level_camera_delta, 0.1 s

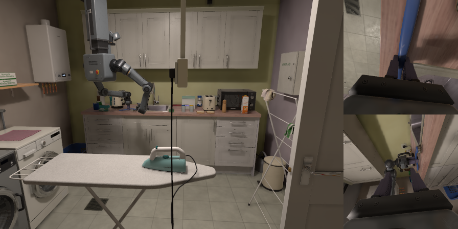R -415 459 2419, -40 -4 92, -1 100 4, 50. L -590 559 2675, 1 100 0, 7 0 100, 18. Base. Camera 1497, 0 23 97, 100 0 0

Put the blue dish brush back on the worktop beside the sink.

L500505500500500500495
